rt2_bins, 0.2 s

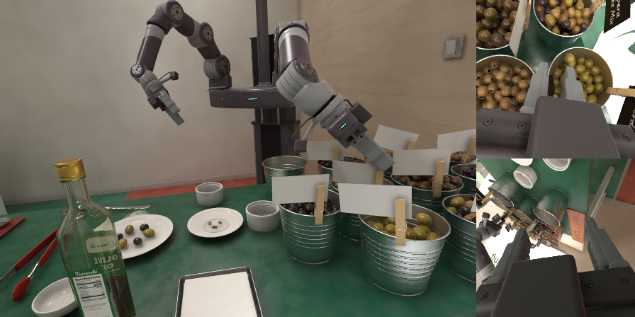R 456 -45 270, -3 73 -68, -61 -55 -57, 72. L 511 612 209, -23 68 -69, 94 33 2, 22. Camera 1052 690 376, -75 -60 -29, -61 79 -7

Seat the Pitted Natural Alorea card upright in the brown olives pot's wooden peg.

0 128 128 128 128 128 128 58 128 128 127 128 128 128 197
